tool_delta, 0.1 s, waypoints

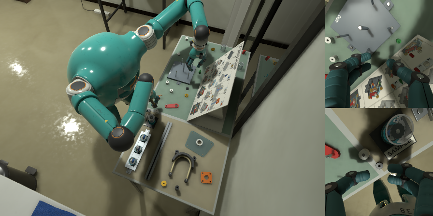R -76 929 549, 0 100 -1, -82 0 -57, 30, tips 0 -24 130, 12 23 131, -12 23 131. L 185 853 780, 0 100 0, 94 0 35, 30, tips 0 24 145, 12 -23 147, -12 -23 147. Base. Camera 965, 0 86 51, 100 0 0

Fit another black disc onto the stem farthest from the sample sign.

R499499508501500498501t500499500i500499500m500500500 L500500500500499500501t500500500i500500500m500500500 B500500500
